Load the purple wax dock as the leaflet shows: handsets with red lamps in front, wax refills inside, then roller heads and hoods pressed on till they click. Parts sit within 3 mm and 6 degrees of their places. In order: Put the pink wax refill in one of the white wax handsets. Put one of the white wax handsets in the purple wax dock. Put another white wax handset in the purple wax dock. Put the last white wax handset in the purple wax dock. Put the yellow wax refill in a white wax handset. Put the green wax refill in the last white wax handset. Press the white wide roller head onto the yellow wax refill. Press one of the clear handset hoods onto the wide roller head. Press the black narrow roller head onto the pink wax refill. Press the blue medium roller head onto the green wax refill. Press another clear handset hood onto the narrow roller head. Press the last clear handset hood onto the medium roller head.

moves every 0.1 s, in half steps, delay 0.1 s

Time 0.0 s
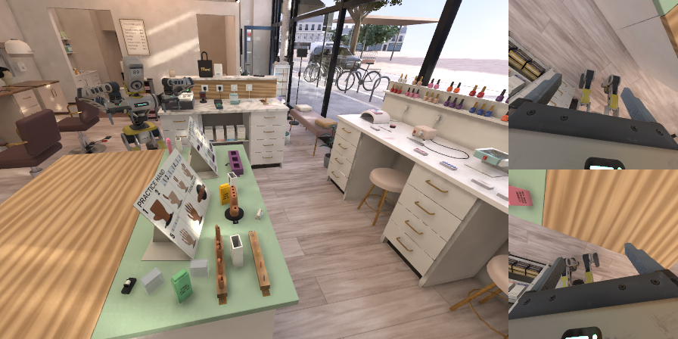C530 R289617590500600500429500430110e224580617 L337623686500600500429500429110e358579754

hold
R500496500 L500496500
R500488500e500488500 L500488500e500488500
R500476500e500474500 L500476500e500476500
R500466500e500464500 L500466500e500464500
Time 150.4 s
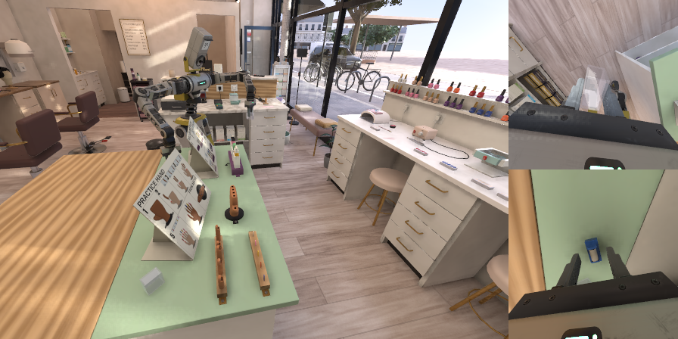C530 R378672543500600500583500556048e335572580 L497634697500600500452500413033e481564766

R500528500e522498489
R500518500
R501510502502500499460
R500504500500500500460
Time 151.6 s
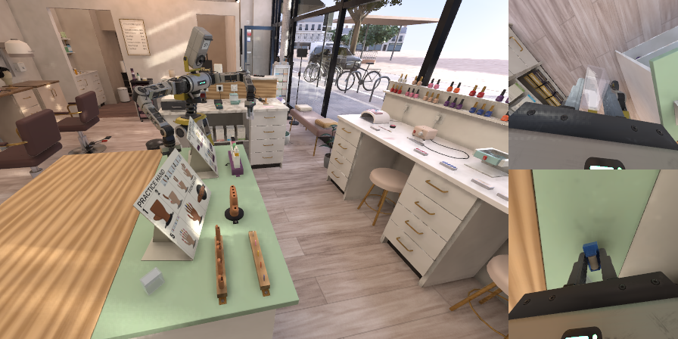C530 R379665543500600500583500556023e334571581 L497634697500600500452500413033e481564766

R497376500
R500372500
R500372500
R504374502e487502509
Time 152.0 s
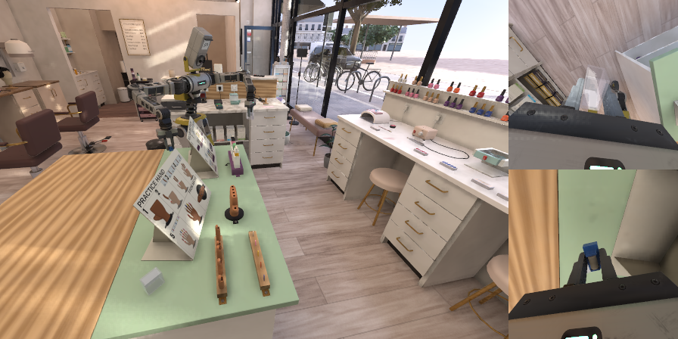C530 R378639543500600499583500556023e324568587 L497634697500600500452500413033e481564766

R511374504e499508498
R531382505501504502500
R556394509501508502500
R588426516501510502500
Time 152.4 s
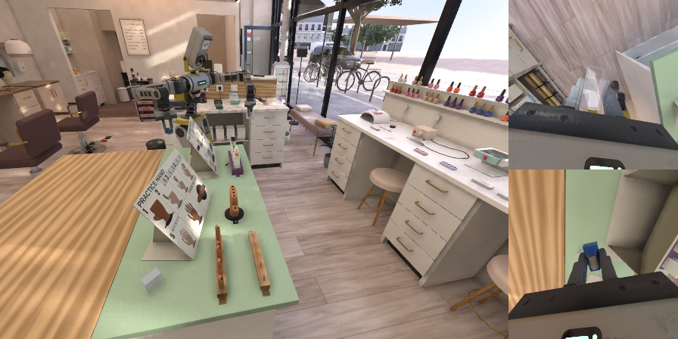C530 R382613544500600500584500554023e324569587 L497634697500600500452500413033e481564766

R615456522502512499500
R630482524502514499500
R636494524500516500500
R639500525500518500500
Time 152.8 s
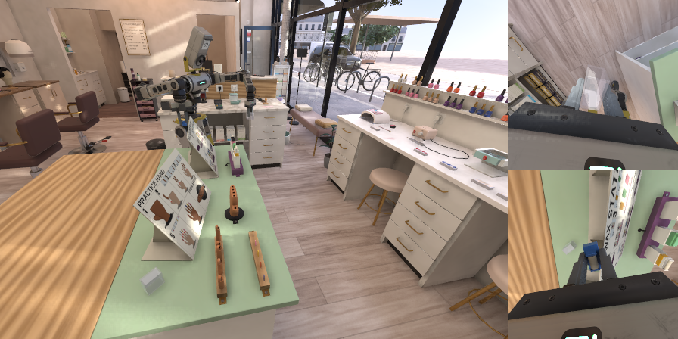C530 R410604549500600500589500545023e346568576 L497634697500600500452500413033e481564766

R639504525500518500500
R639512525499516498500e617494488 Le498500501
R637524526499516498500
R636542524499516498500
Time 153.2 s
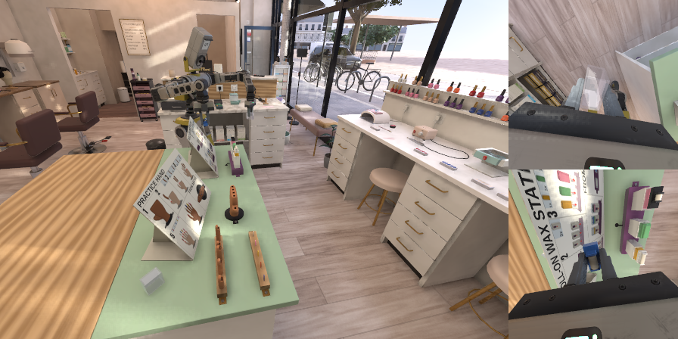C530 R436606553499600500594500534023e366567573 L497634697500600500452500413033e481564766

R635566523499516498500
R625586521499514498500
R612596519499514498500
R584590514499510498500
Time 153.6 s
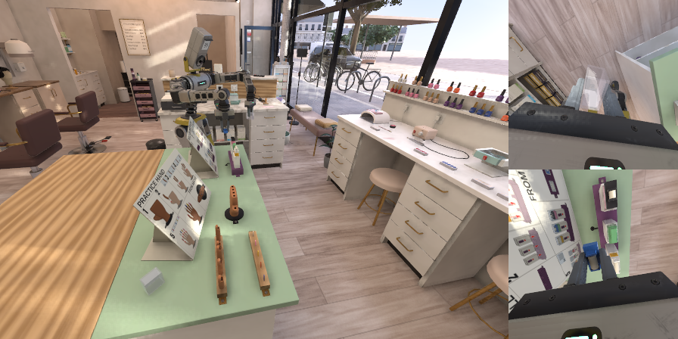C530 R464621559499600500597501523023e392570577 L497634697500600500452500413033e481564766

R555574508499506498500
R525550502
R510530499
R502514499
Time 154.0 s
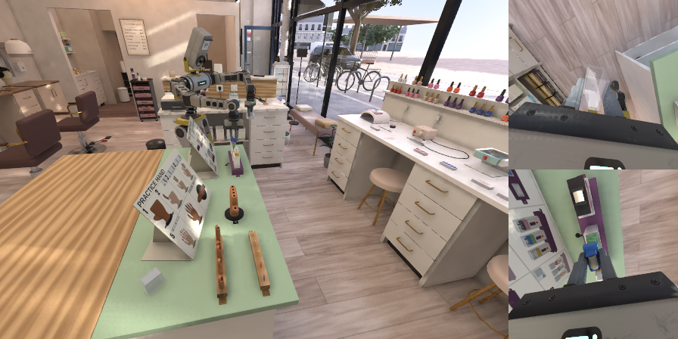C530 R474634560500600500598500519023e406576584 L497634697500600500452500413033e481564766

hold
R499500498
hold
hold
hold
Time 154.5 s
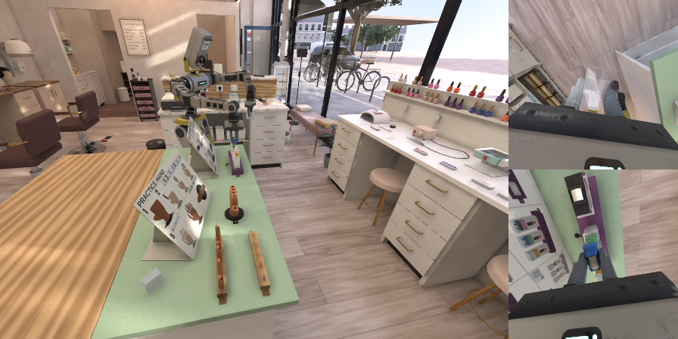C530 R474636560500600500598500519023e406577584 L497634697500600500452500413033e481564766

hold
R500506500
R500512500500502500500
R500514500
R500512500
R500512500
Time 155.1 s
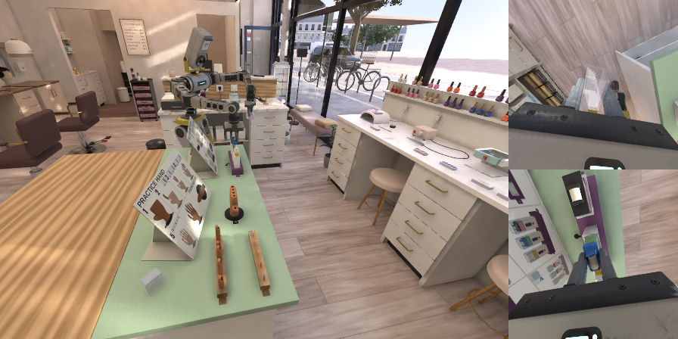C530 R474638560500600500598500518023e406578584 L497634697500600500452500413033e481564766

R500514500
R500514500
R498518501
R498526501
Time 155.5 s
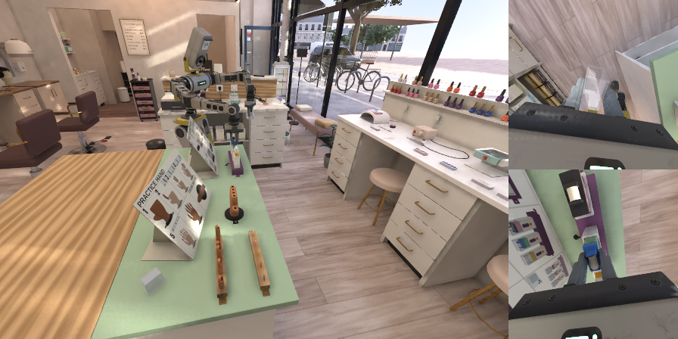C530 R474640560500600500598500518023e407579585 L497634697500600500452500413033e481564766

R497534500
R497532500
hold
hold
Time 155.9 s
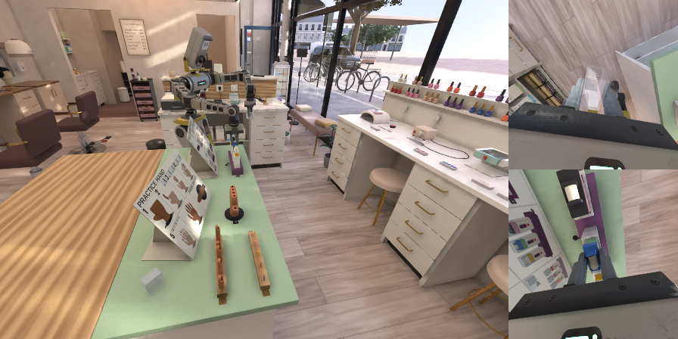C530 R474641560501600500598499518023e407579585 L497634697500600500452500413033e481564766

R497510500
R497498500
R500492500
R500488500
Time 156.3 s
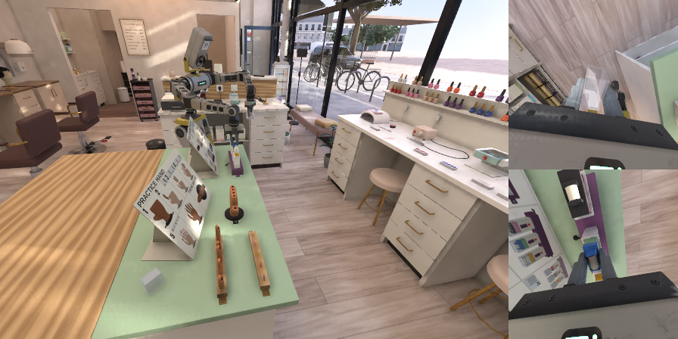C530 R474641560500600500598500518023e407579584 L497634697500600500452500413033e481564766

hold
R500494500
hold
hold
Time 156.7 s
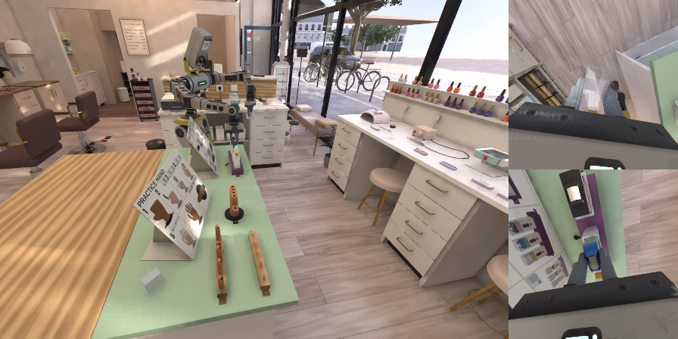C530 R474640560500600500598500518023e406578584 L497634697500600500452500413033e481564766

hold
R500506500
R500512500500500500519
R500510500
hold
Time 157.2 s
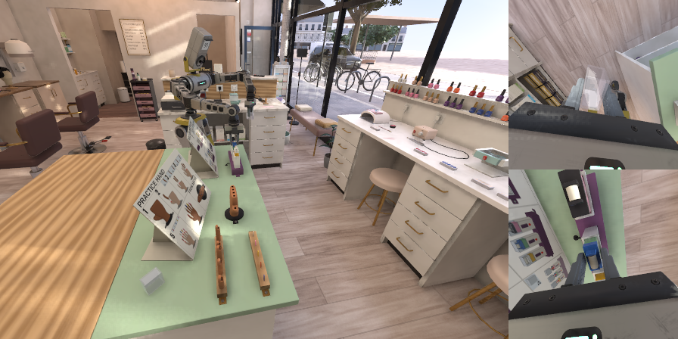C530 R474641560500600500598500518042e407579585 L497634697500600500452500413033e481564766

hold
R500498500
R500486500
R500468500
R496440498
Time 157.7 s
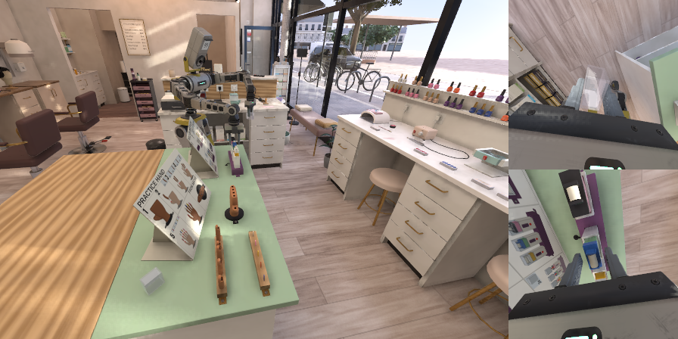C530 R474639560500600500598500519042e407579585 L497634697500600500452500413033e481564766

R488414495500504500516
R466398485500510500500
R441396472500516500500
R411406456500522500500
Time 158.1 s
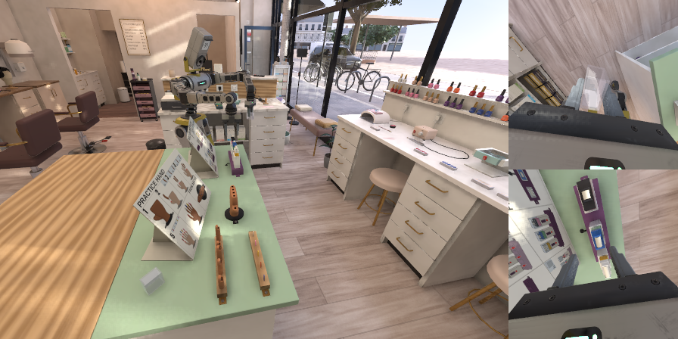C530 R469621558500600500599500514058e402572581 L497634697500600500452500413033e481564766

R390422448501528502500
R376452441501532502500
R374478438500534500500
R372494436500534500500
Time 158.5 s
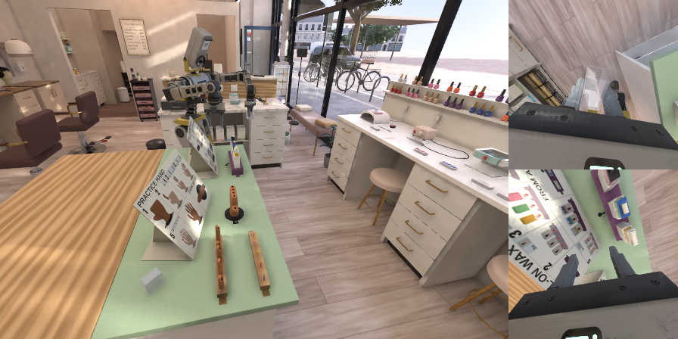C530 R442606545500600499599499489058e377567574 L497634697500600500452500413033e481564766

R372498439501534502500
R372500439501534502500
R374500438500534500500
R374502438500534500500
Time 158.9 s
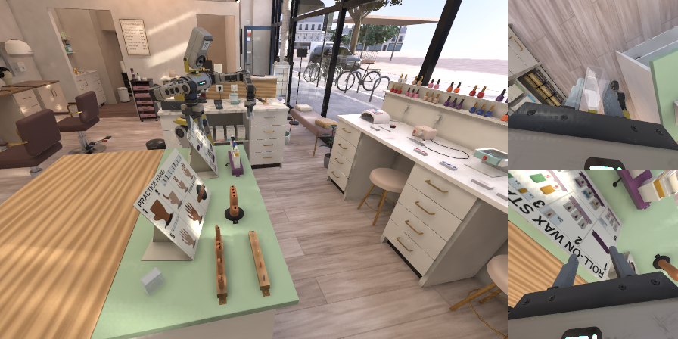C530 R418606533500600500595500468058e363567573 L497634697500600500452500413033e481564766

R374504438501534502500
R379514441501534502500
R389528446500530500500
R409548457498524501500
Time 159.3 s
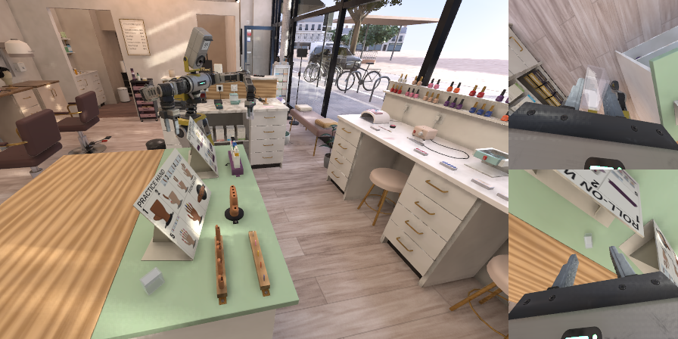C530 R392608520500600501583500445058e349568575 L497634697500600500452500413033e481564766

R435566469498518501500
R464584481
R485596492500504500500
R496602498
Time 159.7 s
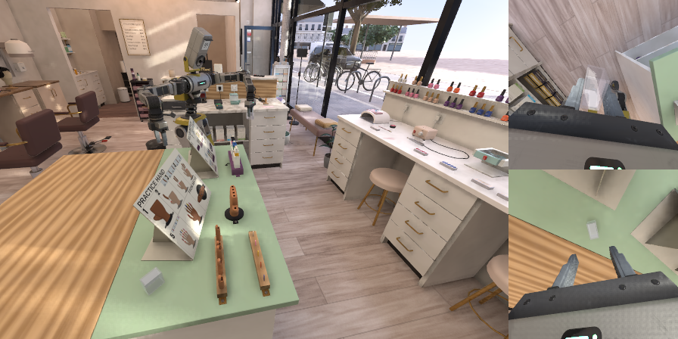C530 R380626515500600500577500436058e344569577 L497634697500600500452500413033e481564766

R500602500
R501600502
R500596500
R500582500
